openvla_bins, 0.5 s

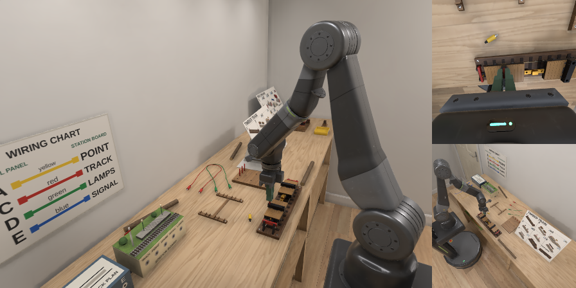R 204 200 933, 6 92 38, 50 -35 79, 4. Base. Camera 651, -6 -92 -38

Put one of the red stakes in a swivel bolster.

128 128 128 128 128 128 38 128 128 128
